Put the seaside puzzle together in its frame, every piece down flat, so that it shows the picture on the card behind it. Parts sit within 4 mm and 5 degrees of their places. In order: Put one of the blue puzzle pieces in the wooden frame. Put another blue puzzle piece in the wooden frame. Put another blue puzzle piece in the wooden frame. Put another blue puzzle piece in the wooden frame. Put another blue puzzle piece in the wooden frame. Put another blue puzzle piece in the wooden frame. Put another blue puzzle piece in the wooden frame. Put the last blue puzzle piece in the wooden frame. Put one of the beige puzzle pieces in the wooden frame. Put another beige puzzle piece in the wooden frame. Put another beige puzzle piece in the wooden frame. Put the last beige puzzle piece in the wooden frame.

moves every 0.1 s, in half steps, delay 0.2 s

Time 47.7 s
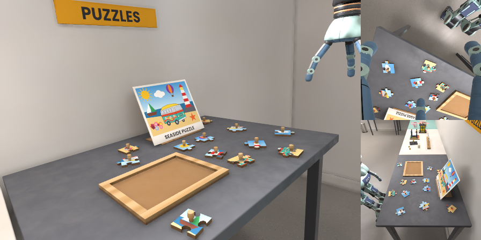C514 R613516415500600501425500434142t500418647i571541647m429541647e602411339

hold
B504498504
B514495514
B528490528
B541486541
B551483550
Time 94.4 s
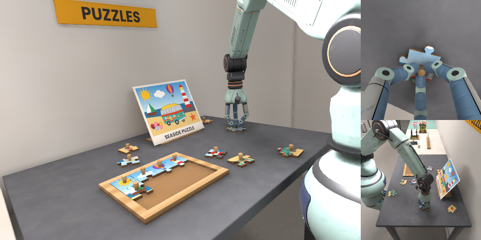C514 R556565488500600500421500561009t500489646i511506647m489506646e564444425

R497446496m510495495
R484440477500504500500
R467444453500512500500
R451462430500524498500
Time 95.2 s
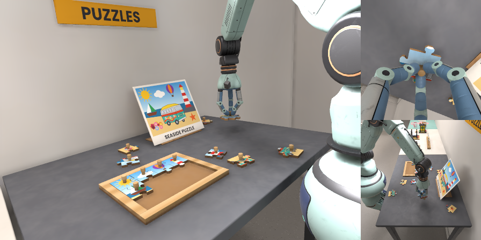C514 R546549474501600500432500574008t500489646i511506646m489506646e561429410

R437494410498562500500
R434496408500564500500
R434498408500568500500
R437498410498568500500
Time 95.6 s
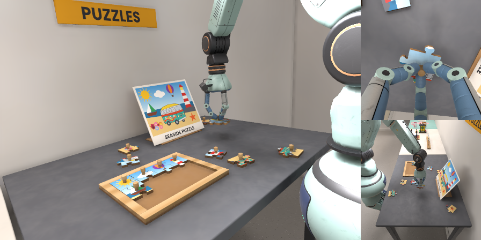C514 R531547454500600500469500595008t500489646i511506646m489506646e556423398

R437498410498568502500
R435500410498568502500
R434502408498568500500
R434504408500566500500
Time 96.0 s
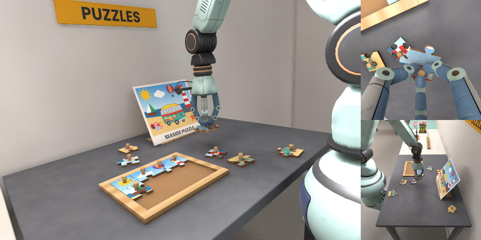C514 R517547434500600500519500598008t500489646i511506646m489506646e551419387

R435504410500562500500
R435506410498558502500
R434506408498554502500
R437508410500546500500
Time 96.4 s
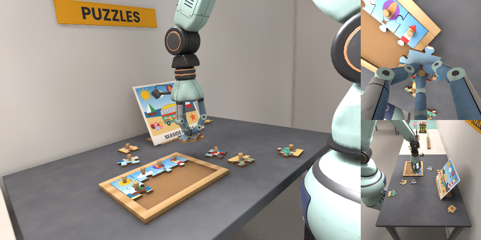C514 R503547414500600500563500578008t500489646i511506646m489506646e547418379

R437510412500538500500
R440516417498524502500
R448524428498510502500
R467538453
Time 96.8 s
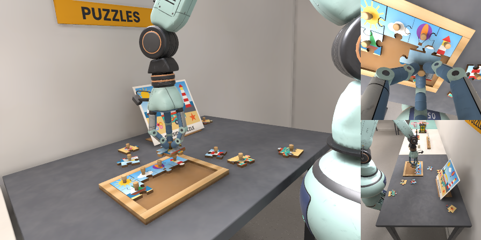C514 R489549393500600501586500551008t500489646i511506646m489506646e540419372

R484548479
R495542495
R498526500
hold
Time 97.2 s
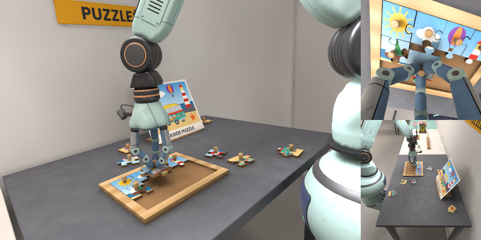C514 R481557382499600500588501547008t500489646i511506646m489506646e531424370

R500502500
hold
hold
R500504500
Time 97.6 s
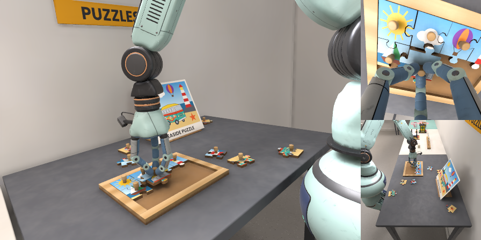C514 R481561382499600500588501547008t500489646i511506646m489506646e529426370

R500506498500502500500i491494494
R500508498
R500508500
R500508500
R500510500
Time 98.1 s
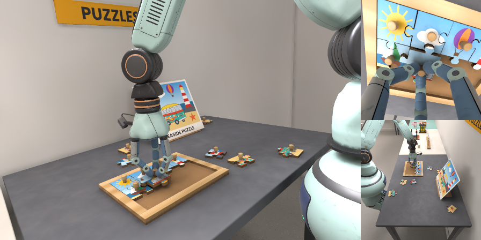C514 R481562382499600500588501547008t500489646i511506646m489506646e528426371

R498510500500498500500
R498508500
R500504500
hold
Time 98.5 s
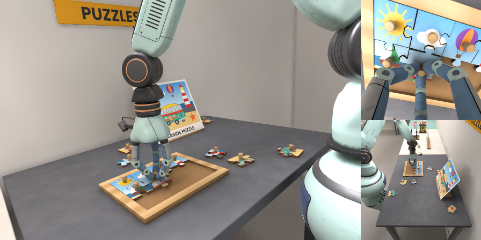C514 R481564382499600500588501547008t500489646i511506646m489506646e527428371

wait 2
R500502500t500504498i495497497m505497497
Rt500499500i499500500m501500500
Rt500498500i502501500m498501500
R500500500t500496500i504502500m496502500
R500496500t500489500i509505500m491506500
R500490500t500487500i510506500m490506500
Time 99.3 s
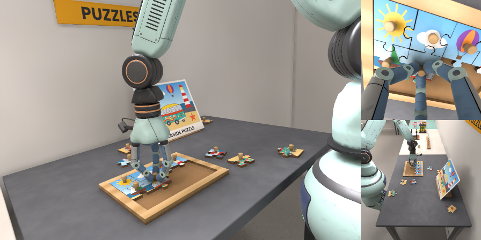C514 R481564382499600500588501547010t500488646i512507646m489506646e527428371

R500478500t500491501i507504501
R497464505m496502501
R487458521500498500500
R475460541
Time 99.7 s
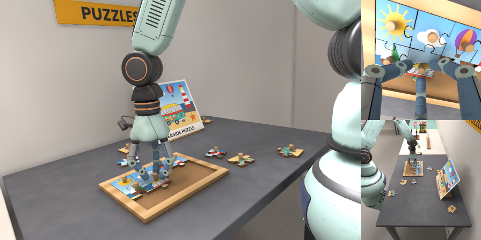C514 R481562382499600500588501547032t500476646i521512646m480512646e528426371

R459470566500496498500
R448486583500494498500
R443496590500494500500
R442500592500492500500
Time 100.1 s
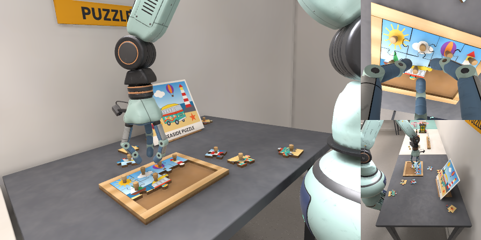C514 R475554391499600500587501549035t500475647i522513647m478513647e530425373

R445504591
R448508585502496500500
R456516569502496500500
R468522548
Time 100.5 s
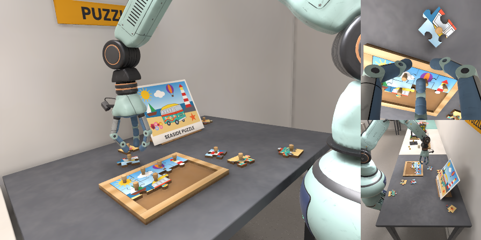C514 R463553410500600499585500553034t500475647i522513647m478513647e523435382

R483522528
R494518511
R498510502
R500504500
